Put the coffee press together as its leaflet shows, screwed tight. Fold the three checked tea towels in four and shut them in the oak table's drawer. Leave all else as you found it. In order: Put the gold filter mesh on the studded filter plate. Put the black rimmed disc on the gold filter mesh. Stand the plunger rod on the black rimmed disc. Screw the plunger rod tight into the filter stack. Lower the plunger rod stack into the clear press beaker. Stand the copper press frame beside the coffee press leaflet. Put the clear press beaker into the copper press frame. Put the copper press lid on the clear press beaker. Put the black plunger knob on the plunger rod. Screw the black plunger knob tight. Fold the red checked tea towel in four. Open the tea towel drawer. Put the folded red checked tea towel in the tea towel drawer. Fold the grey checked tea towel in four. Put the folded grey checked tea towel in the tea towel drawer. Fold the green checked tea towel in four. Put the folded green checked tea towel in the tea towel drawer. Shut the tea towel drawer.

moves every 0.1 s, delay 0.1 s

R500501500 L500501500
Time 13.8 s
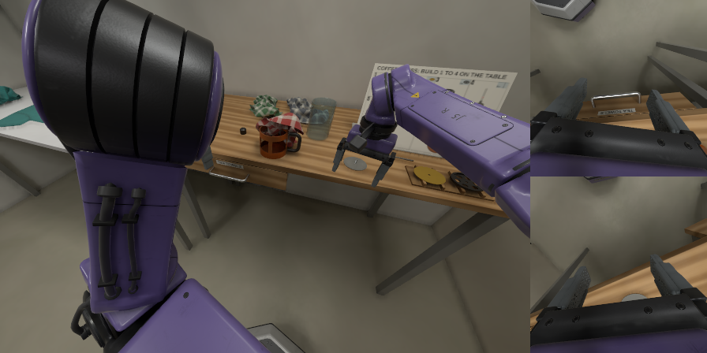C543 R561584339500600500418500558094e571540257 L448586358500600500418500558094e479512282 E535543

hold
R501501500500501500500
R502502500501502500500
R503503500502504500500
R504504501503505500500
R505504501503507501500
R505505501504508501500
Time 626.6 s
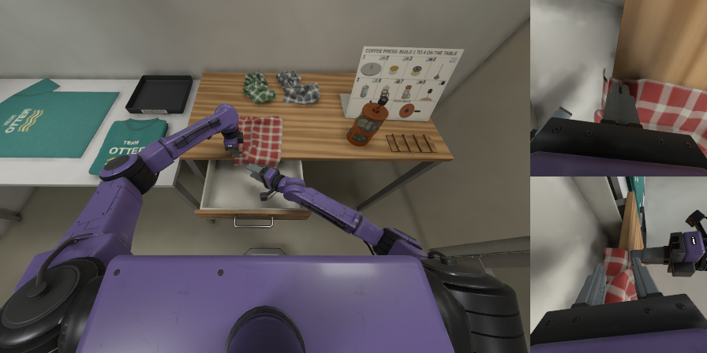C562 R484666345422529555476404517042e591633262 L467667367500600500501500600002e415599301 E500562

hold
hold
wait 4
L500501499500500500516
L500501498500500500530
L500501497
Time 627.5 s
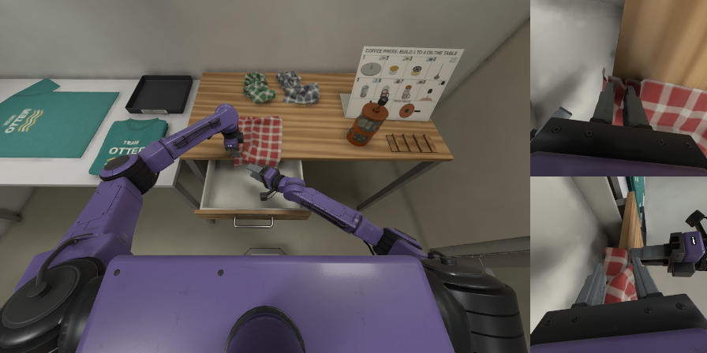C562 R484666345422529555476404517042e591633262 L467667366500600500501500600031e415599301 E500562

L500501497500500500510
L500501497
L500500497
L498495497e495500498
L496488497e493499498
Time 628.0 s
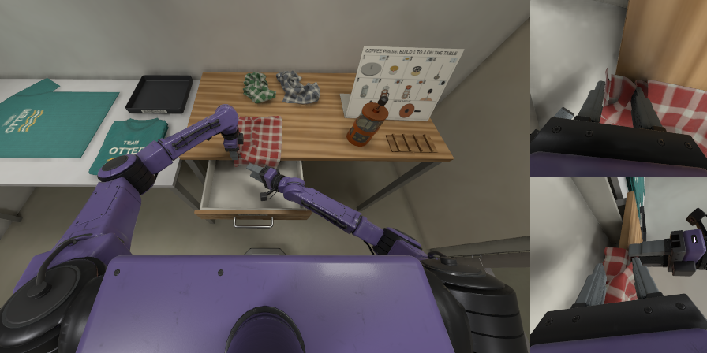C562 R484666345422529555476404517042e591633262 L467667365500600500501500600042e414599301 E500562

L495484497
L494484497
L496489498
L498495499
hold
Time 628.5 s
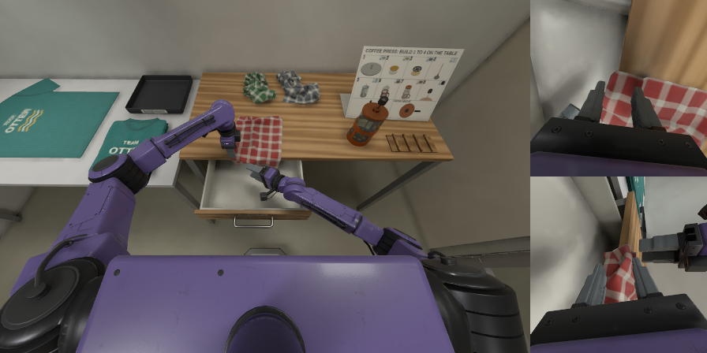C562 R484666345422529555476404517042e591633263 L465660364500600500501500600042e411598300 E500562

hold
hold
hold
hold
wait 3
L500500500500500499540
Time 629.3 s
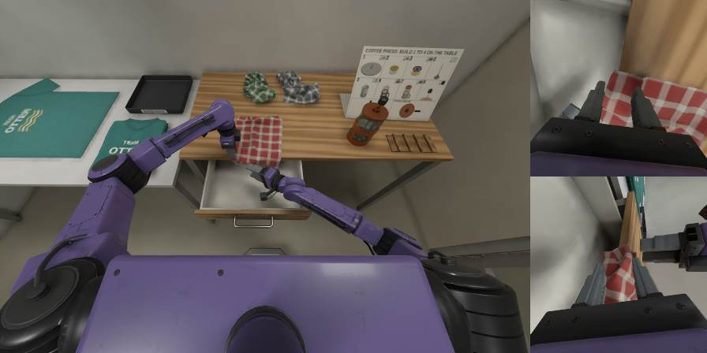C562 R484666345422529555476404517042e591633262 L465660364500600500501500600042e411597300 E500562

L500499499501499498540
L499498498501498497528
L498497496501497495500
L498495495501497493500
L497494494502496490500
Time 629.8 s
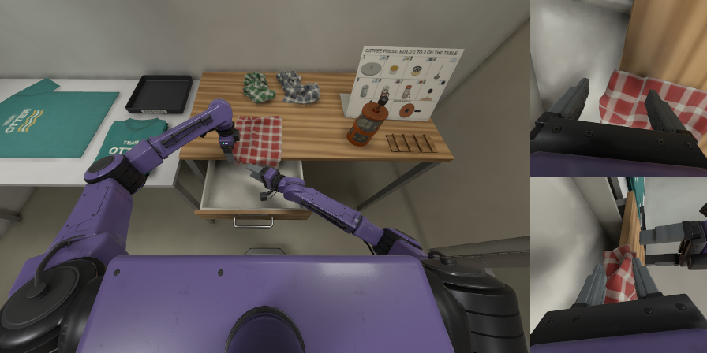C562 R484666345422529555476404517042e591633262 L465659364503600501499499600088e409597299 E500562

L497492493502495488500
L496491492502494486500
L496490492502493485500e475505480
L496489491502492484500
L496489491503491482500
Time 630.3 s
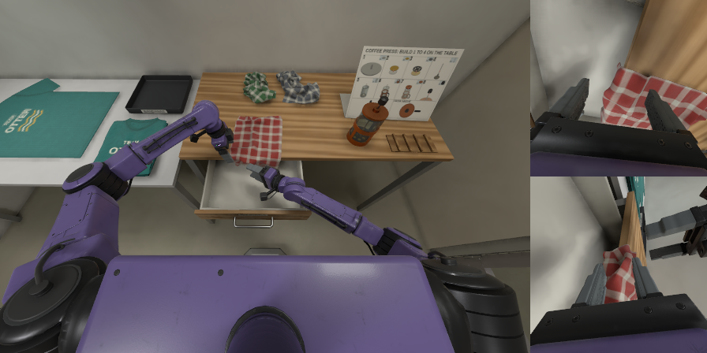C562 R484666345422529555476404517042e591633263 L463656361521598505491497600088e399598293 E500562

L496489491503491481500
L496490491503491480500
L497490492503490480500
L498491494504490479500e478505470
L499493496503489479500e482507471
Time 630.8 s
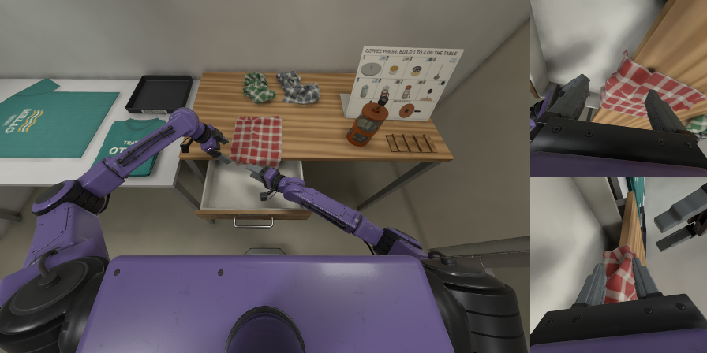C562 R484666345422529555476404517042e591633263 L462651357545588514476497597088e387599282 E500562

L499496496499488481500
L499498497494486484500
L499500497490484487500
L499501497488484488500
L499501497487483488500
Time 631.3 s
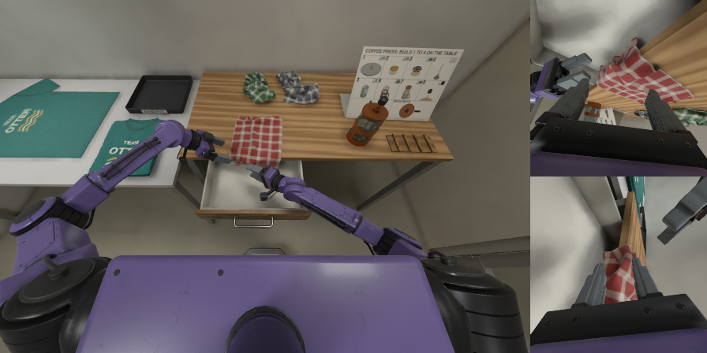C562 R484666345422529555476404517042e591633263 L461648355563574522458508590088e381601273 E500562

L499501497487484488500
L499502497487483488500
L498503498487484488500e496502491
L499503498488483488500
L499503498488484488500
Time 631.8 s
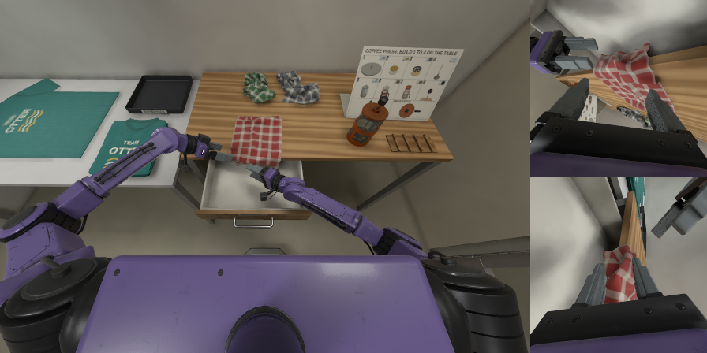C562 R484666345422529555476404517042e591633263 L461649354570567525441534573088e379600269 E500562

L499503498488484489500
L498504498487484489500
L499505499487483489500
L499505500487483488500e498503492
L499506500488483488500
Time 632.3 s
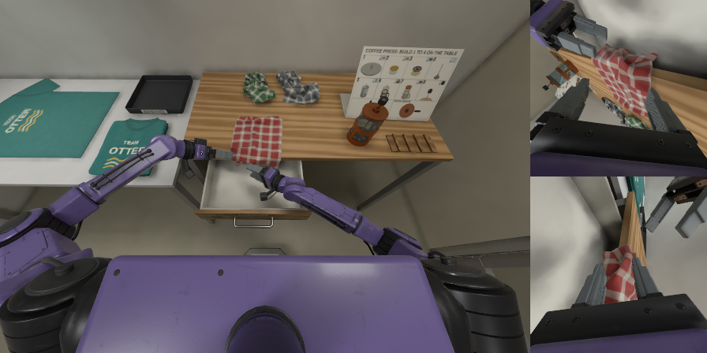C562 R484666345422529555476404517042e591633263 L460650354574560531433556549088e377600266 E500562

L499506499488484488500
L499506499488484489500
L499507499487484488500
L499508500487483488500
L499509500487483488500
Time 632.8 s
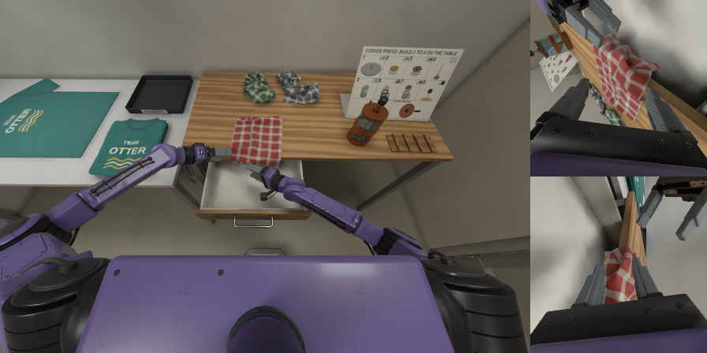C562 R484666345422529555476404517042e591633263 L460652353575554538436573523088e376600263 E500562

L499508501488483489500
L499509501488484489500
L499509501488484489500
L499510501489485489500e500504496
L499509501490486490500e500504496
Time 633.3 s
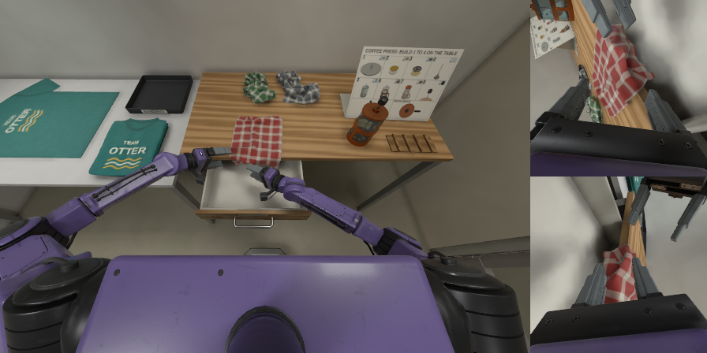C562 R484666345422529555476404517042e591633263 L459655354573549547447585493088e376600261 E500562

L500510501492487490500
L503510504497490489500
L505513506503493489500
L506515509507495490500
L506517510508496491500e524543484
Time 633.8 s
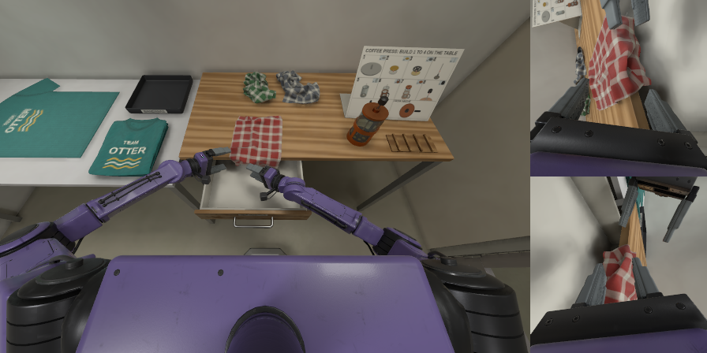C562 R484666345422529555476404517042e591633262 L460659355571542556467591474088e377606259 E500562

L505516510507496492500e524537487
L504513508506497493500e522529490
L503509505504498495500
L502506503503498497500
hold
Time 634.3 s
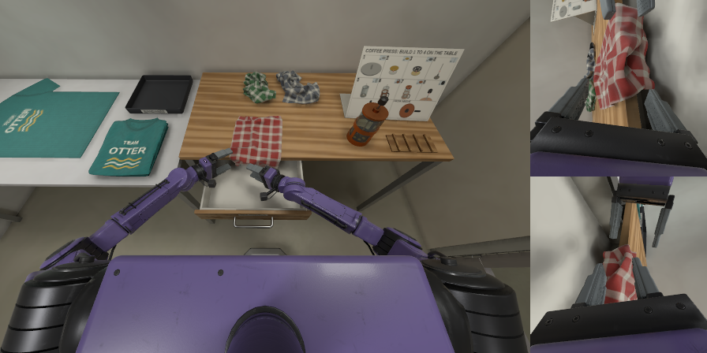C562 R484666345422529555476404517042e591633262 L462665359573528563479596482088e387621254 E500562

hold
hold
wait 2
L501503501
L501504503e500499506
L502506507
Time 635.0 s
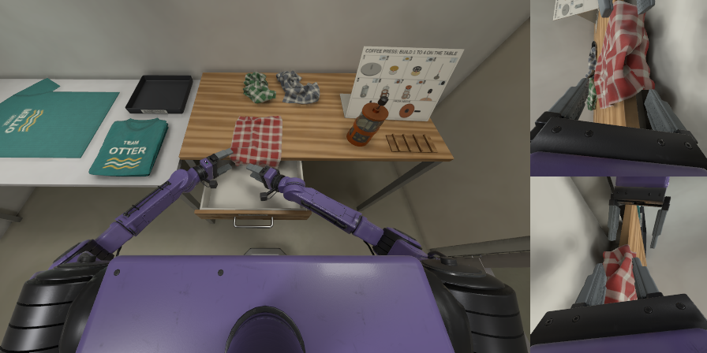C562 R484666345422529555476404517042e591633263 L462666359572526564480597483088e388622253 E500562

L502506510
L502506513
L502505515499500499500e506500516
L502503516e505498518
L503501516e505497517
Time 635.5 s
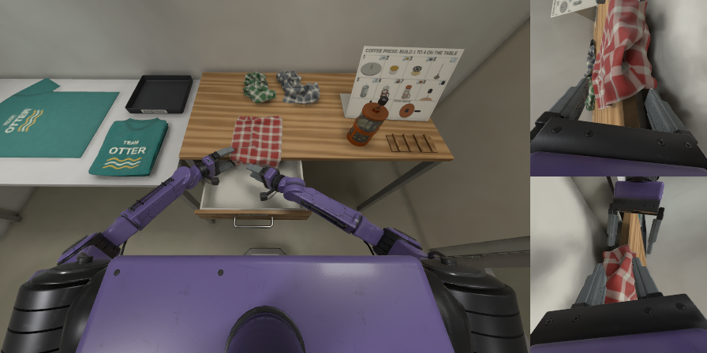C562 R484666345422529555476404517042e591633262 L463668364572526564481597483088e391623257 E500562

L507501512
L512501507
L515501502
L517501500
L516501498
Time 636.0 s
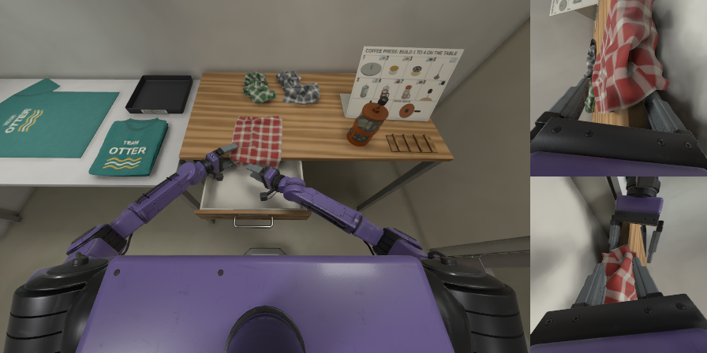C562 R484666345422529555476404517042e591633262 L467668368573526564481597482088e393623263 E500562

L515501498
L511501498
L508500498
hold
hold
